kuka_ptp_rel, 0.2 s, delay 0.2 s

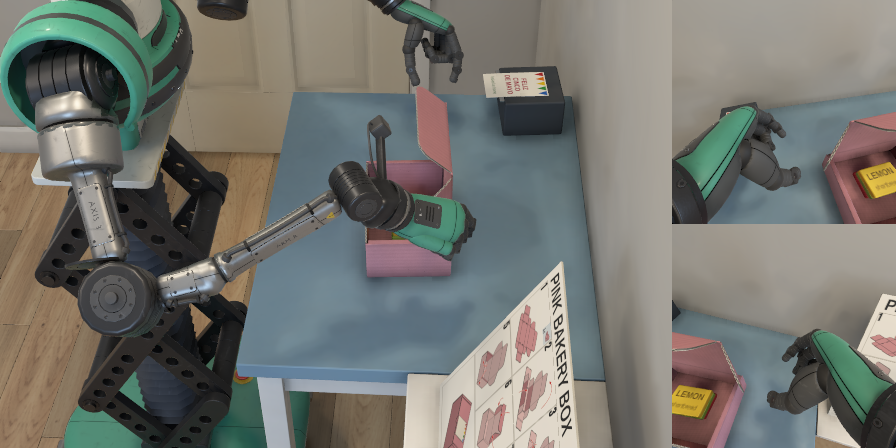R joints 17 48 -13 111 56 -63 41, 504 -215 1035, 3 50 -87, 100 -8 -1, 32, tips 15 14 125, 15 80 125, 7 43 74, -10 40 66, -22 39 59. L joints 13 39 -12 118 42 -70 49, 490 178 1034, 8 -50 -86, -99 -17 1, 32, tips 15 -14 125, 16 -79 125, 6 -43 74, -10 -40 66, -21 -40 59. Torso joints 369. Base. Camera 494 -1341 2080, -9 73 -67, 100 8 -5

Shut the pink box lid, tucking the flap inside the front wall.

R: PTP_REL {A1 9.64, A2 -4.78, A3 -6.74, A4 -8.08, A5 3.07, A6 -7.26, A7 -14.44}
R: GRIP(32.5)
L: PTP_REL {A1 9.94, A2 -3.19, A3 -6.87, A4 -8.79, A5 6.06, A6 -5.67, A7 -14.96}
L: GRIP(32.1)
